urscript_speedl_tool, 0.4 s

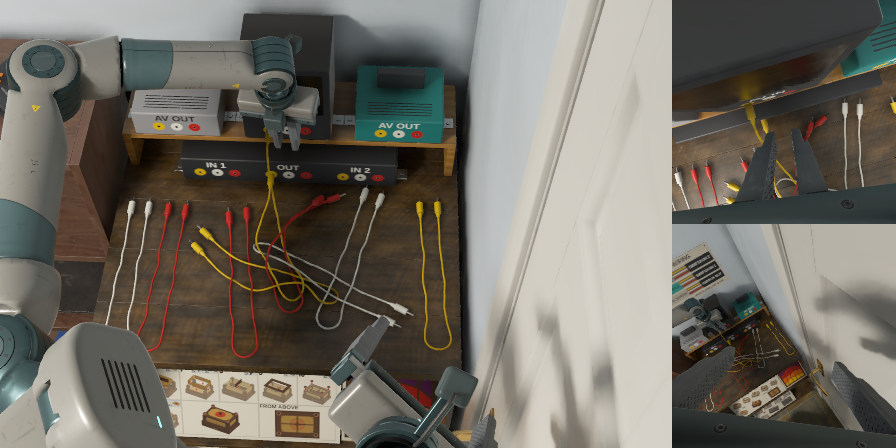R 79 850 389, 22 69 69, 73 36 -58, 128. L -105 1352 1090, 4 98 20, 98 0 -19, 20. Base. Camera 1527, -1 83 56, 100 1 0

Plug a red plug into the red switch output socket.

speedl(in_tool([0.001, 0.002, 0.001, 0.00, 0.00, 0.00]), a=5) # right
rq_move(0) # right
speedl(in_tool([-0.039, 0.209, 0.018, -0.06, -0.17, 0.43]), a=5) # left
rq_move(215) # left
set_base([0.000, 0.000, 0.000])
